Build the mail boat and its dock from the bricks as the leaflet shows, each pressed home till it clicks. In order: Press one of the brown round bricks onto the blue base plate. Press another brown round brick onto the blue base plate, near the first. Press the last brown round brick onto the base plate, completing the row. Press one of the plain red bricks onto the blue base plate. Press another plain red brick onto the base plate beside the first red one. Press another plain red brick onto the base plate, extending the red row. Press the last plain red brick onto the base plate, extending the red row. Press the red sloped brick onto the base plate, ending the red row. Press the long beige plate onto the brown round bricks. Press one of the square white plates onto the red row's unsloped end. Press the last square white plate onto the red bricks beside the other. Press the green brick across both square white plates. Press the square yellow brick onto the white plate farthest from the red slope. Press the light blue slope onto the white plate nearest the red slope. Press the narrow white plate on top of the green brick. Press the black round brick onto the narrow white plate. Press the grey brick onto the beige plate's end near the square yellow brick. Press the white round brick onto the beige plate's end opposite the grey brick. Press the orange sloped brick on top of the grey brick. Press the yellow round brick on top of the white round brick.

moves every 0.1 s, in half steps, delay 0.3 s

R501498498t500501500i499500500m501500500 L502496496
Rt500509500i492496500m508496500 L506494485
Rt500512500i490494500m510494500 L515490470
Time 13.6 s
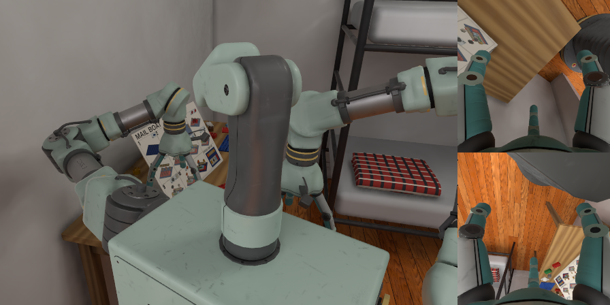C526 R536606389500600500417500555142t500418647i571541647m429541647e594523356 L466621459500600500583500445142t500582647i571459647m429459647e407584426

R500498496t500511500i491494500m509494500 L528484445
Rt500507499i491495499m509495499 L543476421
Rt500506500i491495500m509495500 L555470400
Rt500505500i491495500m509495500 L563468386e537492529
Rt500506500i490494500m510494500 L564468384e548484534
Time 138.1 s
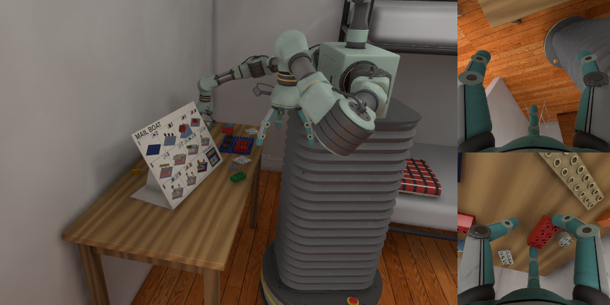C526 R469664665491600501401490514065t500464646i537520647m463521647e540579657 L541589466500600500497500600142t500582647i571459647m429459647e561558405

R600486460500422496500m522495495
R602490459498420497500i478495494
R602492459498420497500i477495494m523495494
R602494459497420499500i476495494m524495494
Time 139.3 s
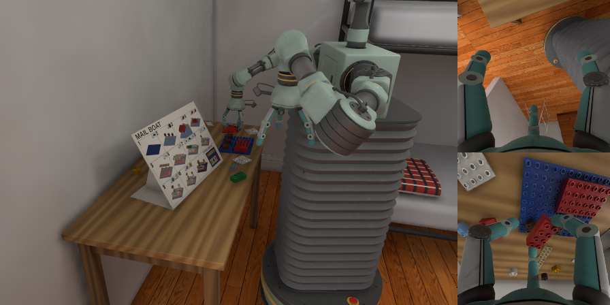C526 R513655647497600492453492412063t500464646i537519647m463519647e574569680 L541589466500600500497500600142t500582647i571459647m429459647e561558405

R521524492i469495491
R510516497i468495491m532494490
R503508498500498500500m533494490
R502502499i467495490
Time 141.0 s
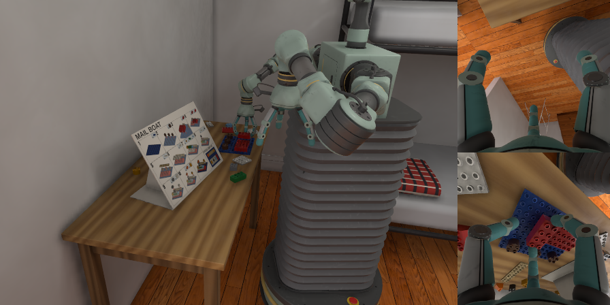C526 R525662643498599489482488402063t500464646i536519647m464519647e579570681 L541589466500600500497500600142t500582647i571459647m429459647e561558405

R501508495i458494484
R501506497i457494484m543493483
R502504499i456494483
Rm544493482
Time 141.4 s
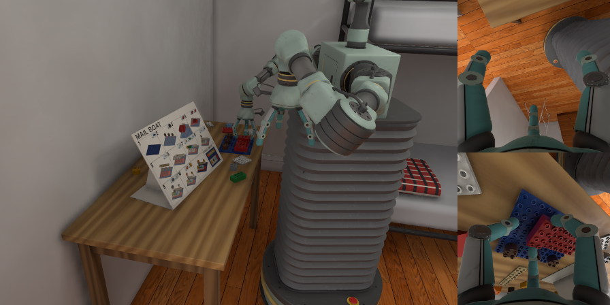C526 R524666642497599487483487402063t500464646i536519647m464519647e579572680 L541589466500600500497500600142t500582647i571459647m429459647e561558405

R502500499
R502500499
Ri456494482m544494482
hold
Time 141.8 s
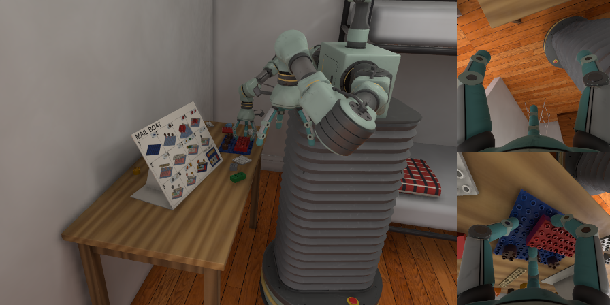C526 R524668641497599487482487402063t500464646i536519647m464519647e578573680 L541589466500600500497500600142t500582647i571459647m429459647e561558405

Ri455494482m545494482
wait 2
R504506502
R505512504i455495481m545495481
R506520506
R509524506
R509528506t500498501
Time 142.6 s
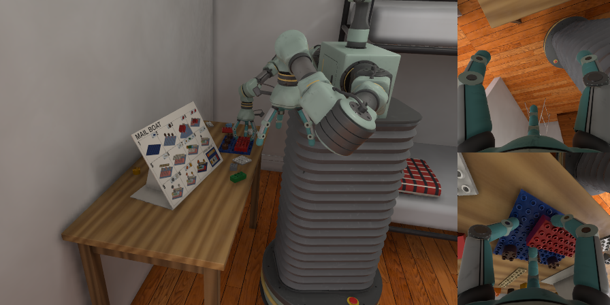C526 R524668641497599487482486402063t500464646i536519647m464519647e578573680 L541589466500600500497500600142t500582647i571459647m429459647e561558405

R509530506
Rt500496502
Rt500495502
R509530504498500497500t500494502i455492482m545492482
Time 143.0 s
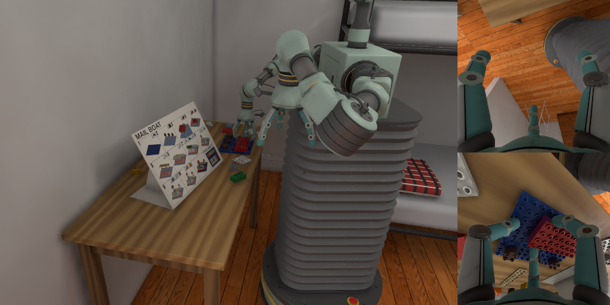C526 R525668642496599487482487402063t500466645i536521646m464521647e578573680 L541589466500600500497500600142t500582647i571459647m429459647e561558405

Rt500493503
Rt500492503
Rt500491503m545491482
R508530502i455491482
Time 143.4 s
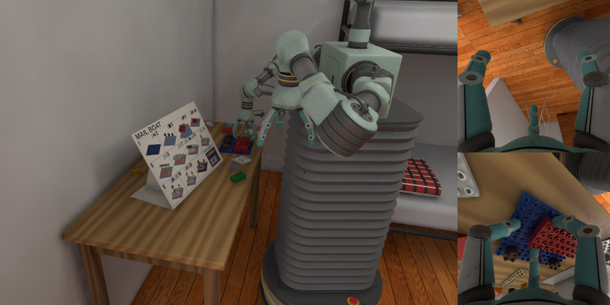C526 R525668642496599487482487402063t500467645i536522646m464522647e578573680 L541589465500600500497500600142t500582647i571459647m429459647e561558405

R509530499t500490503e485506495
R508530498t500489503
Rm544491482
Rt500488504
Rt500488504m544491482
Rt500487504i455491482
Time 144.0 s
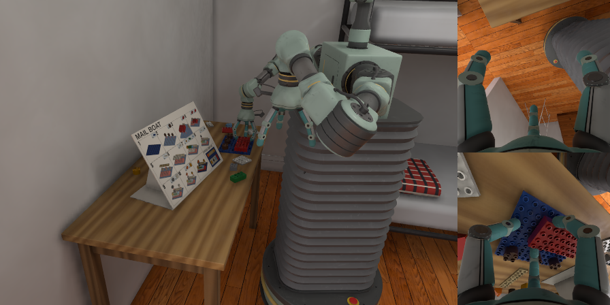C526 R525668642496599487482487402063t500466645i536522646m464522647e578572680 L541589466500600500497500600142t500582647i571459647m429459647e561558405

hold
R507528500t500486504m544490483
R505514497
R501502495t500479503i460494485m540493485
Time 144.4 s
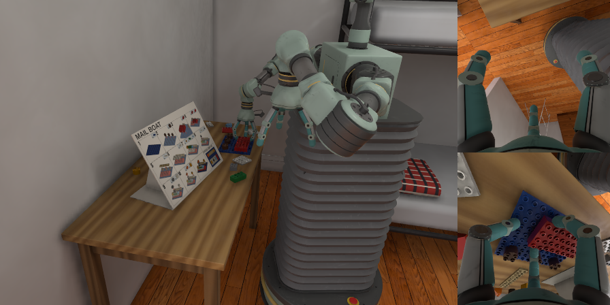C526 R524668642497599488482488402063t500466646i536522646m464522647e577572680 L541589466500600500497500600142t500582647i571459647m429459647e560558405

R501498497t500468500i466499489m533498489
R502498499t500459498i472503492m528503492
R502498503t500475497i474504493m526504493
Rt500503499i475504494m523504494
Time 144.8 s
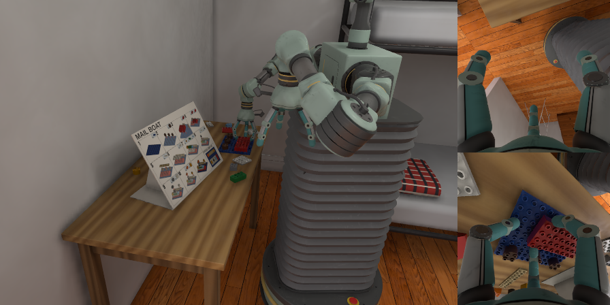C526 R524668642497599488482488402063t500464647i536521646m464520647e577572680 L541589466500600500497500600142t500582647i571459647m429459647e561558405

R504496502t500514501i477502495m521502495
R502496503t500512501i479502495m520502495
R503496505i482500496m519502496
R501496506i485500497m517503497
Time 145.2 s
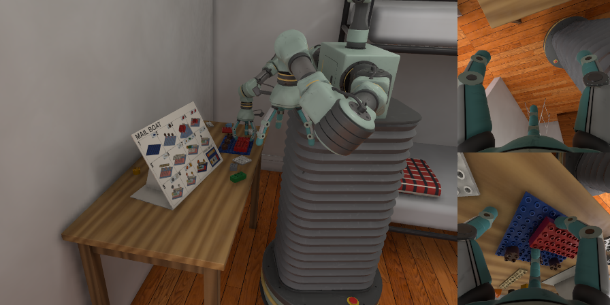C526 R524668642498599487482487403091t500431646i537527646m463526646e577572680 L541589466500600500497500600142t500582647i571459647m429459647e561558405

R503496505t500501500i486499498m514500498
R503496505i488498498m512499498
R502494503i490498499m510498499
Rt500501500i491498499m509497499
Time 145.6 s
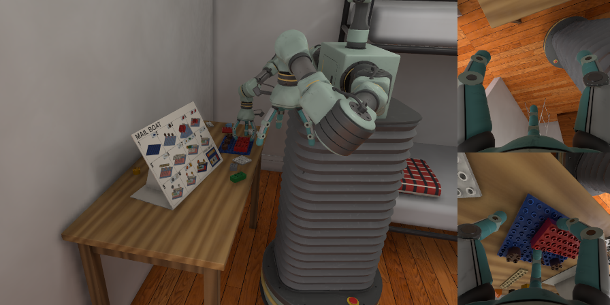C526 R525668643498599487482486403086t500443647i537531646m463531646e578572680 L541589466500600500497500600142t500582647i571459647m429459647e561558405

R501494502t500498500i496500500m505499500
Rt500498500i498500500m502499500
Ri501500500m500499500
Ri502500500m498499500
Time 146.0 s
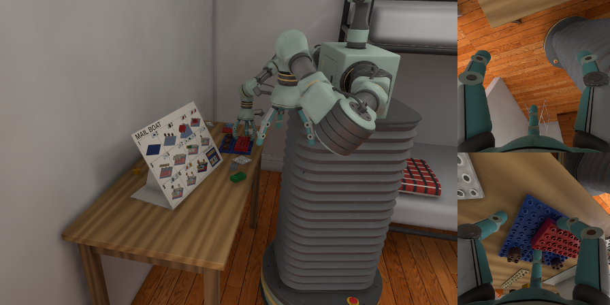C526 R525668644498599486482486403086t500443647i537530646m462531646e578572680 L541589466500600500497500600142t500582647i571459647m429459647e561558405

Ri504500500m497500500
Ri506500500m494500500
Ri509499500m491500500
Ri508499500m491499500
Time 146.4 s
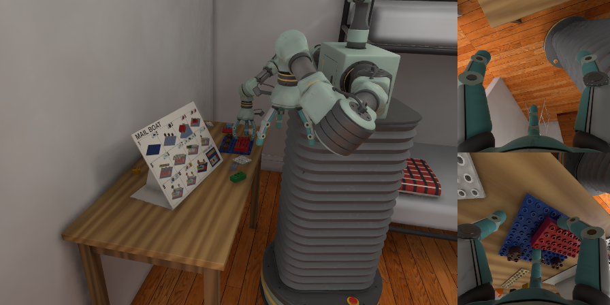C526 R525667644498599486482486403089t500441647i539530646m461530647e579571681 L541589466500600500497500600142t500582647i571459647m429459647e561558405

Ri506500500
Rm497500500
hold
hold
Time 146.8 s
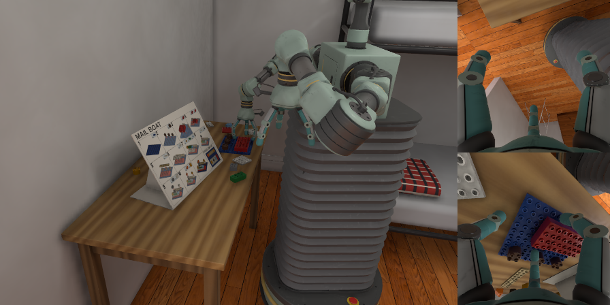C526 R525667644497599486482486403098t500441647i548529647m452529647e579571681 L541589466500600500497500600142t500582647i571459647m429459647e561558405

hold
R502484499
R502472499
R502462499
R502462496503500501500t500505500i496498500m503498500
R497472483511500498500t500506500i496497500m504498500
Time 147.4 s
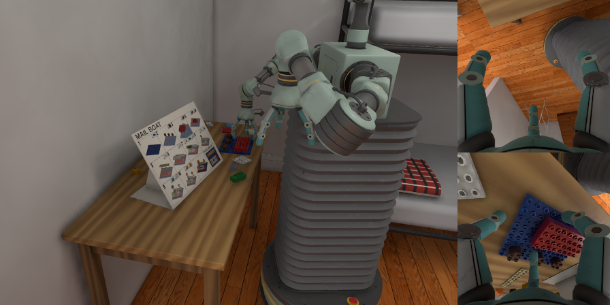C526 R525667644498599486482486403101t500441647i550530647m450529647e579571681 L541589466500600500497500600142t500582647i571459647m429459647e561558405

R491482470518500496500i496497500m504497500
R489492462523500495500i496497500m504497500
R488496465521500496500i496497500m504497500
R493496476515500498500t500501500i496498500m504498500
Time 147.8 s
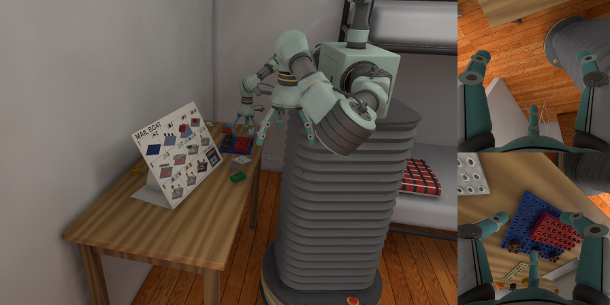C526 R524662643498599489482489402093t500446647i547528647m452528647e580570681 L541589466500600500497500600142t500582647i571459647m429459647e561558405

Rt500503500i496498500m505498500
Rt500505500i496498500m504498500
Rt500505500i496498500m504498500
Rt500505500i496498500m504497500
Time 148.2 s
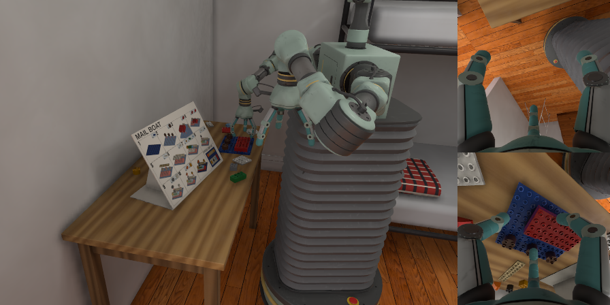C526 R523661638500600499482499402085t500448647i543525647m457525647e573572679 L541589466500600500497500600142t500582647i571459647m429459647e561558405

Rt500505500i496498500m504497500
Rt500505500i496497500m504497500
Rt500505500i496497500m505498500
Rt500505500i496497500m505498500
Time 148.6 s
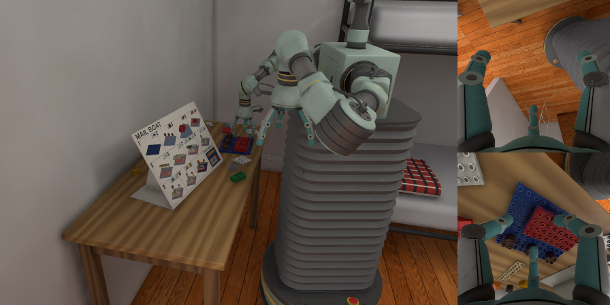C526 R523661638500600500482500402074t500454647i538522647m462522647e572572678 L541589466500600500497500600142t500582647i571459647m429459647e561558405

Rt500505500i496498500m505498500
Rt500505500i495498500m504497500
Rt500505500i495498500m504497500
Rt500505500i496498500m505497500
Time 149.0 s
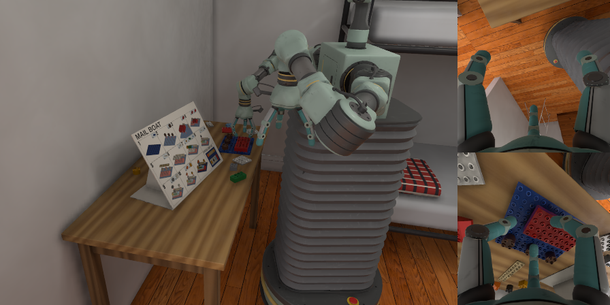C526 R523661638500600500482500402062t500460647i534519647m467519647e572572678 L541589466500600500497500600142t500582647i571459647m429459647e561558405

Rt500505500i496497500m505498500
Rt500505500i496497500m505498500
Rt500505500i496497500m505497500
Rt500505500i496498500m504497500
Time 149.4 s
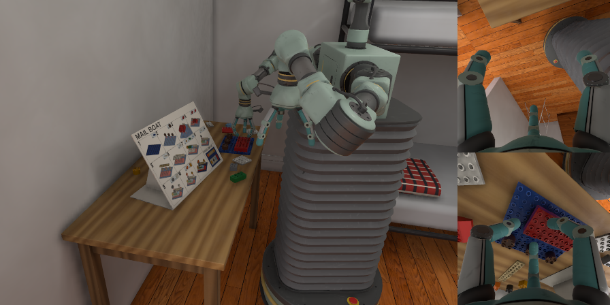C526 R523661638500600500482500402050t500467647i529517647m472516647e572572678 L541589466500600500497500600142t500582647i571459647m429459647e561558405

Rt500505500i496498500m504497500
Rt500505500i496498500m505497500
Rt500505500i496498500m505497500
Rt500505500i496498500m505497500
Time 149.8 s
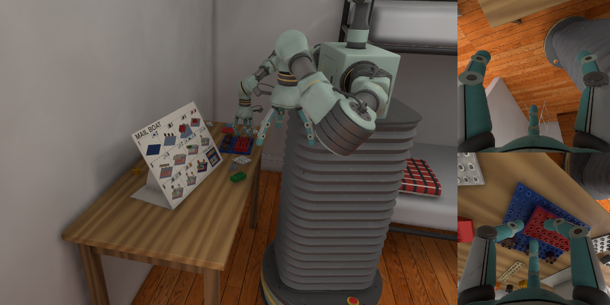C526 R523661638500600500482500402038t500473647i524514647m478513647e572572678 L541589466500600500497500600142t500582647i571459647m429459647e561558405

Rt500505500i496498500m505497500
Rt500505500i496497500m505497500
Rt500505500i496497500m505497500
Rt500505500i495497500m505497500
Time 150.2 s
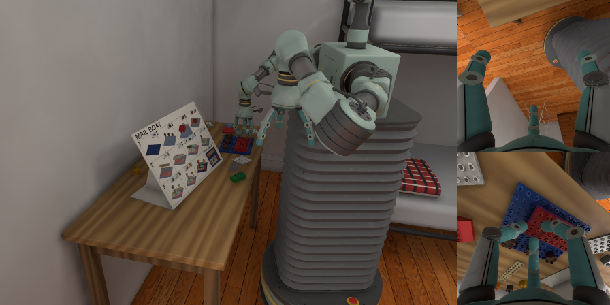C526 R523661638500600500482500402025t500480647i519511647m483510647e572572678 L541589466500600500497500600142t500582647i571459647m429459647e561558405

Rt500505500i495498500m505497500
Rt500505500i495498500
Ri495497500
Rt500502499i497498498m503498498
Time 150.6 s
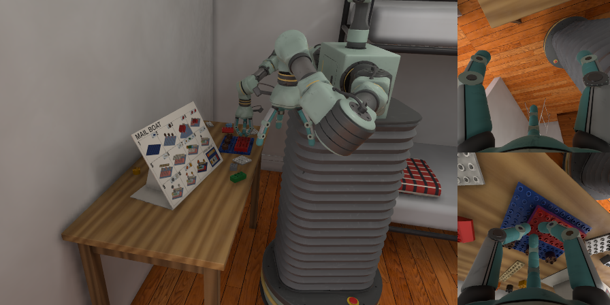C526 R523661638500600500482500402013t500486647i514508647m489506647e572572678 L541589466500600500497500600142t500582647i571459647m429459647e561558405

Rt500501500i497498500m500500499
hold
Rm499501501
hold
R502498499
